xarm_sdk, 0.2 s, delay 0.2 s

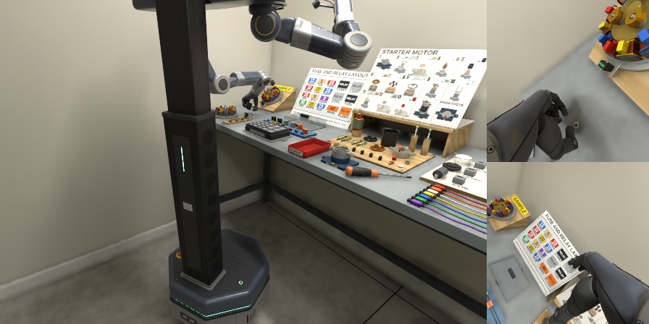R 462 -373 1237, 0 0 -100, 100 0 0, 96, tips 15 -12 123, 21 106 124, 4 106 125, -13 107 122, -28 104 102. L 579 117 882, 0 0 -100, -34 -94 0, 11, tips 17 -29 106, 18 -65 108, 6 -43 74, -10 -41 65, -21 -39 59. Base. Camera -860 -659 1267, 79 46 -40, 50 -87 -1
right.set_servo_cartesian([462.0, -372.8, 1237.0, -179.9, -0.1, 90.0])
right.set_gripper_position(850)
right.move_thumb(15.0, -12.0, 123.1)
right.move_index(21.1, 105.6, 124.2)
right.move_middle(3.9, 106.3, 125.3)
right.move_ring(-12.5, 106.7, 121.6)
right.move_little(-28.1, 104.4, 102.2)
left.set_servo_cartesian([579.2, 117.2, 882.0, 179.9, 0.0, -20.0])
left.set_gripper_position(93)
left.move_thumb(17.3, -28.8, 106.3)
left.move_index(17.9, -65.3, 107.9)
left.move_middle(6.4, -43.4, 74.1)
left.move_ring(-10.2, -40.8, 65.4)
left.move_little(-21.3, -39.2, 59.3)
base.move(0.0, 0.0, 0.0)

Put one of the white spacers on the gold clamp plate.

right.set_servo_cartesian([462.2, -373.1, 1236.8, -179.9, -0.1, 90.0])
left.set_servo_cartesian([579.8, 110.5, 883.1, 179.9, 0.1, -20.0])
left.set_gripper_position(97)
left.move_thumb(17.2, -28.7, 106.2)
left.move_middle(6.4, -43.4, 74.2)
left.move_ring(-10.2, -40.8, 65.6)
left.move_little(-21.0, -39.1, 59.3)
base.move(0.1, 0.1, 0.0)
